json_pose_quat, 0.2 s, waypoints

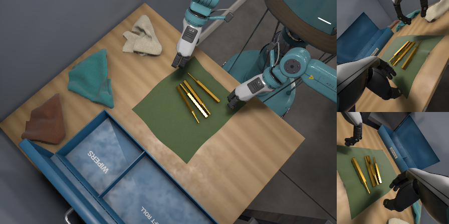R 470 -202 951, 4 -13 -99, 95 31 0, 36, tips 15 22 124, 21 72 125, 4 74 125. L 430 20 907, -2 0 -100, -94 34 2, 37, tips 15 -21 124, 21 -73 125, 4 -73 125. Base. Camera 821 64 1773, -21 -20 -96, -70 72 1
{"right": {"position": [0.470, -0.202, 0.951], "rotation": [0.055, 0.584, 0.809, -0.040], "gripper": 0.036, "thumb": [0.015, 0.022, 0.124], "index": [0.021, 0.072, 0.125], "middle": [0.004, 0.074, 0.125]}, "left": {"position": [0.430, 0.020, 0.907], "rotation": [0.006, 0.575, -0.818, -0.008], "gripper": 0.037, "thumb": [0.015, -0.021, 0.124], "index": [0.021, -0.073, 0.125], "middle": [0.004, -0.073, 0.125]}, "base": [0.000, 0.000, 0.000]}

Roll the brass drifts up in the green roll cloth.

{"right": {"position": [0.451, -0.200, 0.935], "rotation": [0.014, 0.603, 0.798, -0.017], "gripper": 0.038, "thumb": [0.015, 0.020, 0.125], "index": [0.021, 0.073, 0.126], "middle": [0.004, 0.073, 0.126]}}
